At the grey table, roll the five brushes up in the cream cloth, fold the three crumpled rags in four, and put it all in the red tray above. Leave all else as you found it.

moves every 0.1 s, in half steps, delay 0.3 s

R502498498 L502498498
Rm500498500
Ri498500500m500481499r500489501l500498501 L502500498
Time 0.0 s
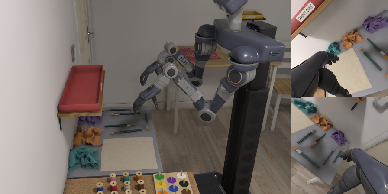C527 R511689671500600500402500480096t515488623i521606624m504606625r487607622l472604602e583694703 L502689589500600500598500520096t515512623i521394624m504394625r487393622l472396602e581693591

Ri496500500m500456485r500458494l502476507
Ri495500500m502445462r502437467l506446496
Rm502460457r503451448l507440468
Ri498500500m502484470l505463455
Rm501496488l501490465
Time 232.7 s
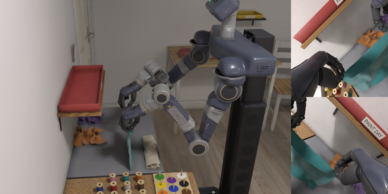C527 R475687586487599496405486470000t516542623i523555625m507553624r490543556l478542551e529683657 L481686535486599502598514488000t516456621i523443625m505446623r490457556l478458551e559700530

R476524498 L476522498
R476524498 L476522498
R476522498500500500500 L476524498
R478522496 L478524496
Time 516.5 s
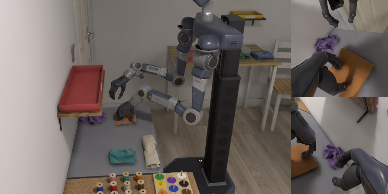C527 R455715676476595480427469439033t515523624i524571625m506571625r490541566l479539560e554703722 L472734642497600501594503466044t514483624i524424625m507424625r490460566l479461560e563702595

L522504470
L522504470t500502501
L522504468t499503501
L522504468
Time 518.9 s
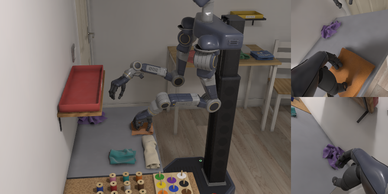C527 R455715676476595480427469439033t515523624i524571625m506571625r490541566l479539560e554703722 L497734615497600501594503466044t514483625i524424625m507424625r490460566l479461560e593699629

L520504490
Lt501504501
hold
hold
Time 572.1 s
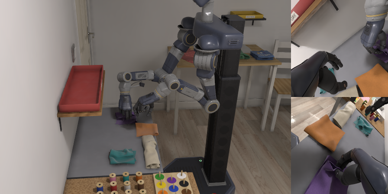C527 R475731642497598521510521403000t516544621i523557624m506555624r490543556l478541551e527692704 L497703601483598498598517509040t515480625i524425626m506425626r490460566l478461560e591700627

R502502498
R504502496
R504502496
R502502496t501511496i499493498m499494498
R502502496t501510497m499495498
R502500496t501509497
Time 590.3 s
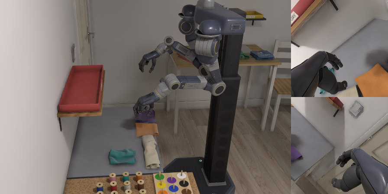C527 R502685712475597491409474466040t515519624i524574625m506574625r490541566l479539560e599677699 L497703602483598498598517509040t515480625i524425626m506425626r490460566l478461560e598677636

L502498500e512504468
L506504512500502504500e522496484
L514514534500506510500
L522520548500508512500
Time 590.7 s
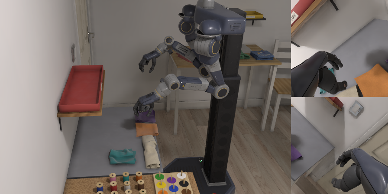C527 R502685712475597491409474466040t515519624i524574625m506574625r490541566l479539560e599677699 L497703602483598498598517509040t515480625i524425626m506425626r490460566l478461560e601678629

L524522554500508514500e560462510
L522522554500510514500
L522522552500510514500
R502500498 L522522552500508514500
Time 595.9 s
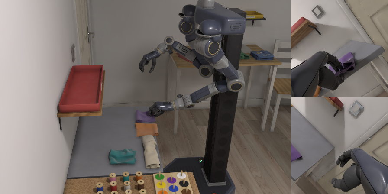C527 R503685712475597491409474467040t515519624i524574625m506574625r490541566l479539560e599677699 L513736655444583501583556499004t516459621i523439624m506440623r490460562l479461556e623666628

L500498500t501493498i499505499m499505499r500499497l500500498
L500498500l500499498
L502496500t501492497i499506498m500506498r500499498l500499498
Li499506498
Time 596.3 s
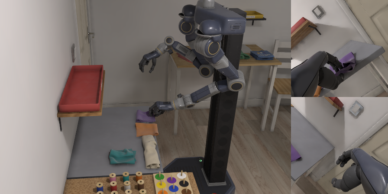C527 R503685712475597491409474467040t515519624i524574625m506574625r490541566l479539560e599677699 L513736654444583501583556499003t516458621i523440624m506440623r490460559l479460554e623666628

Lr499499499l500499499
Ll500499499
Lr500499499
Lr500499499
Lr500499499
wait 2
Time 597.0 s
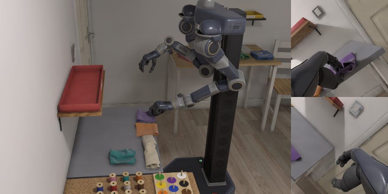C527 R503685712475597491409474467040t515519624i524574625m506574625r490541566l479539560e599677699 L513735655444583501583556499002t516459621i523441624m507442623r490458556l478458551e623666628

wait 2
L500500500500500502500e498508482
Le496514466
Le494516460
L500498498e492516460
Le488516458
Le486516458
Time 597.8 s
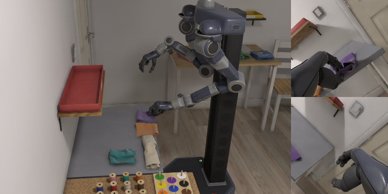C527 R503685712475597491409474467040t515519624i524574625m506574625r490541566l479539560e599677699 L513735655444583501583556499002t516459621i523441624m507442623r490457556l478458551e622668622

Le482516456
Le480516456
Le478516458
L498490498
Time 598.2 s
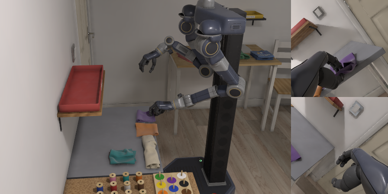C527 R503685712475597491409474466040t515519624i524574625m506574625r490541566l479539560e599677699 L513735655444583501583556499002t516458621i523441624m507442624r490457556l478458551e619672612

L494476498500500502500e502498492
L492470498e506496498
L492470498500500504500
L492468496
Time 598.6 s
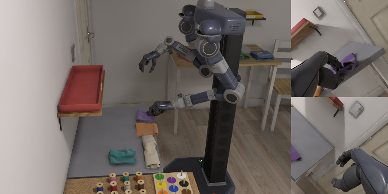C527 R503685712475597491409474466040t515519624i524574625m506574625r490541566l479539560e599677699 L513734654444583501582557499002t516458621i523441624m507442624r490457556l478458551e617674607

L490466496500500504500
L486464494
L484460492500498504500
L482456492
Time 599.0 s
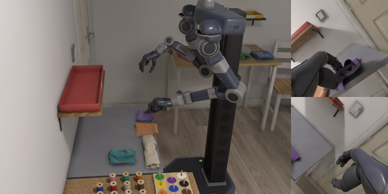C527 R503685712475597491409474466040t515519624i524574625m506574625r490541566l479539560e599677699 L510727654442581501581558499002t516458621i523441624m507442624r490457556l478458551e619672607

L480456492500498504500
L478456490
L478454488500500504500
L480454484500498504500e506494512
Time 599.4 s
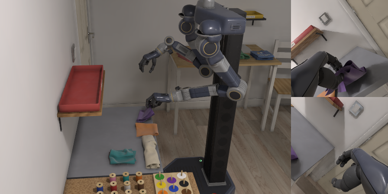C527 R503685712475597491409474466040t515519624i524574625m506574625r490541566l479539560e599677699 L507719652440580501580560500002t516458621i523441624m507442624r490457556l478458551e621671609

L480454482500498504500
L480454484m499505498
L480454482500498504500
L480454482
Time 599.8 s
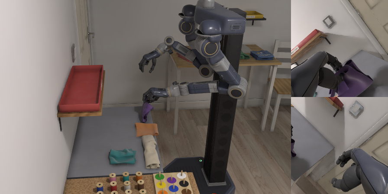C527 R503685712475597491409474467040t515519624i524574625m506574625r490541566l479539560e599677699 L502709650438578500578562501002t516458621i523441624m507442624r490457556l478458551e622670613

L482458484502498504500
L488472488
L496488494500500502500
L500498498
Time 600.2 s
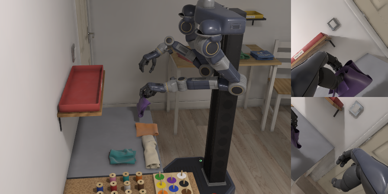C527 R503685712475597491409474466040t515519624i524574625m506574625r490541566l479539560e599677699 L498699646436577499577564501002t516458621i523441624m506442624r490457556l478458551e623667620

hold
hold
R500494500e498496500 L500494500e500496500
R500480500e498482500 L500480500e500482500
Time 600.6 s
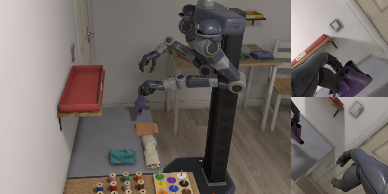C527 R503685712475597491409474467040t515519624i524574625m506574625r490541566l479539560e599677699 L496695644435576499576565502002t516458621i523441624m506442624r490457556l478458551e624667623

R500464500e500466500 L502466500e500466500
R502454500e498460502 L502454500e502456504
R502448498e494462504 L500448500e502454510
R502450498e494462502 L500450500e502456510
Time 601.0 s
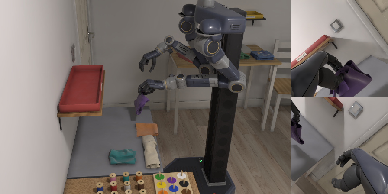C527 R502682712475597491409474467040t515519624i524574625m506574625r490541566l479539560e599673699 L496692644435576499576565502002t516458621i523441624m506442624r490457556l478458551e624663623

R500458500e498460500 L502458500e500458502
R500460500e500460500 L502460498e500460500
R500462500e502460500 L500462498e498462498
R502460500e500460500 L500460498e498462498
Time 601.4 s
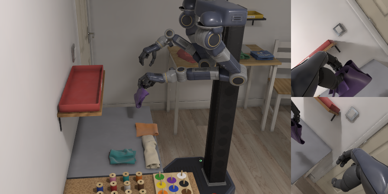C527 R503671712475597491409474467040t515519624i524574625m506574625r490541566l479539560e598665700 L496682645435576499576565502002t516458621i523441624m506442624r490457556l478458551e624653625

R502462498e502458498 L502462500e500462498
R502464498e504458498 L502464500e498462496
R502474500e510456496 L502474500e496468486
R500486500e506472498 L500486500e496482488
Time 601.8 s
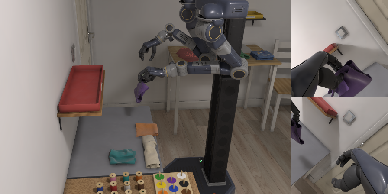C527 R502663712475597491409474466040t515519624i524574625m506574625r490541566l479539560e598658700 L496674644435576499576565502002t516458621i523441624m506442624r490457556l478458551e624646624

Le498496498
hold
hold
hold
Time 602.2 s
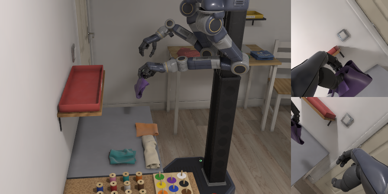C527 R503658712475597491409474467040t515519624i524574625m506574625r490541566l479539560e599650699 L496668645435576499576565502002t516458621i523441624m506442624r490457556l478458551e623640622

hold
hold
hold
hold
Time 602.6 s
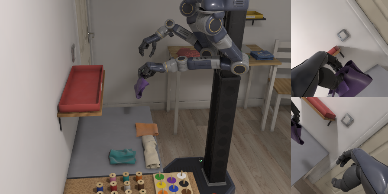C527 R502658712475597491409474467040t515519624i524574625m506574625r490541566l479539560e599650699 L496668645435576499576565502002t516458621i523441624m506442624r490457556l478458551e623640623

L502494474500504504500
L502490448500508508500
L502490440500510510500
L502490440500510512500
L502490440500508512500
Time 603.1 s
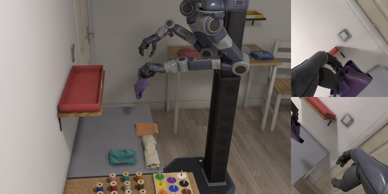C527 R502658713475597491409474467040t515519624i524574625m506574625r490541566l479539560e599650699 L496667639433574501574567500002t516458621i523441624m506442624r490457556l478458551e625640618

L500486442500508510500
L498480448500508508500
L494476456500506504500
L490470468500502500500
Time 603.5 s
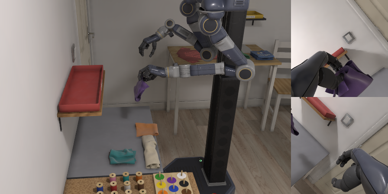C527 R502658712475597491409474466040t515519624i524574625m506574625r490541566l479539560e599650699 L496665628428569505569572495002t516458621i523441624m506442624r490457556l478458551e624641602

L488464482500502496500
R502500502 L486462488498502494500e502518626
L484458492498500492500e482520636
L482458494498500490500e464522606
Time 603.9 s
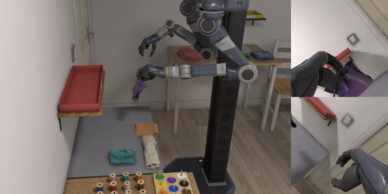C527 R502658712475597491409474466040t515519624i524574625m506574625r490541566l479539560e599650699 L494659619427568509567573493002t516458621i523441624m506442624r490457556l478458551e624639592

L482460492498500488500
L476452492500500488500
L468438490500500488500
L462432488498498488500
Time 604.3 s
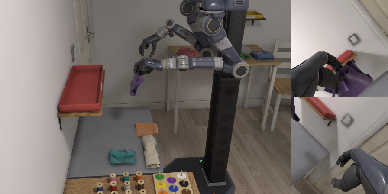C527 R503658713475597491409474467040t515519624i524574625m506574625r490541566l479539560e599650699 L491651618432573508572569491002t516458621i523441624m506442624r490457556l478458551e620643618

L458432486498496490500
L454432486500494492500
L452432488500494496500
L450432488500494498500
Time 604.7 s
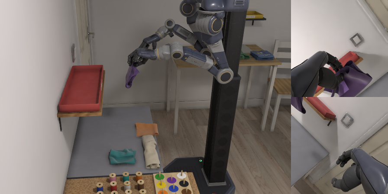C527 R502658712475597491409474467040t515519624i524574625m506574625r490541566l479539560e599650699 L483638616438579506578562491002t516458621i523441624m506442624r490457556l478458551e602653622

L450430490500494498500
L464446494500496498500
L486474498
hold
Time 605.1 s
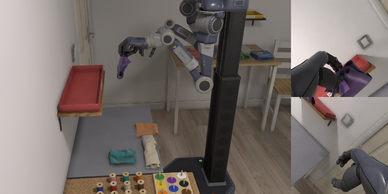C527 R502658712475597491409474466040t515519624i524574625m506574625r490541566l479539560e599650699 L471621612441581503581559495002t516458621i523441624m506442624r490457556l478458551e566658600

hold
hold
hold
L468492496500498500500
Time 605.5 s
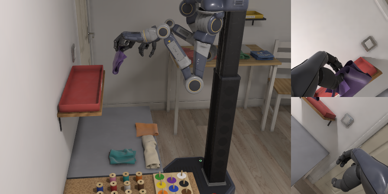C527 R502658712475597491409474466040t515519624i524574625m506574625r490541566l479539560e599650699 L469618612442581503581558496002t516458621i523441624m506442624r490457556l478458551e561657597

L436486492500494500500
L426482490500494498500
L428482492500494498500
L430484492500494500500
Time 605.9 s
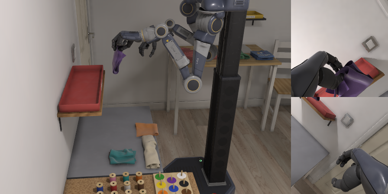C527 R503658712475597491409474467040t515519624i524574625m506574625r490541566l479539560e599650699 L464617611442581502581558497002t516458621i523441624m506442624r490457556l478458551e558656596

L432488492
L434494492500496500500
L436502492
L438508492
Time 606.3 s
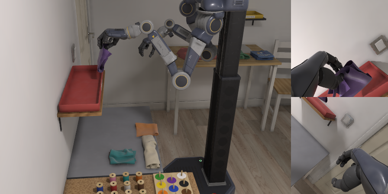C527 R502658712475597491409474466040t515519624i524574625m506574625r490541566l479539560e599650699 L447614609443582500582557500002t516458621i523441624m506442624r490457556l478458551e543649591

L440510492
L444514494
L450516496
L460520496
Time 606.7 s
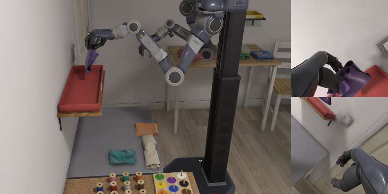C527 R502658712475597491409474467040t515519624i524574625m506574625r490541566l479539560e599650699 L431615607444583499583556501002t516458621i523441624m506442624r490457556l478458551e534643589

L470524496
L478526498
L484524500
L492522500
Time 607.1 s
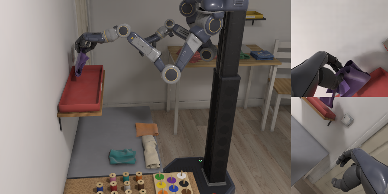C527 R502658712475597491409474466040t515519624i524574625m506574625r490541566l479539560e599650699 L421620605443582499582557501002t516458621i523441624m506442624r490457556l478458551e531641589

L496520500
L500518500
L502516502
hold
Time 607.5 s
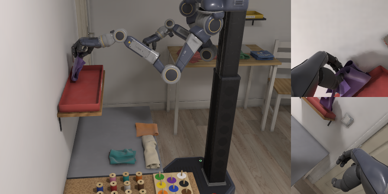C527 R502658712475597491409474466040t515519624i524574625m506574625r490541566l479539560e599650699 L418625605443582499582557501002t516458621i523441624m506442624r490457556l478458551e531642590

hold
L504498500
hold
hold
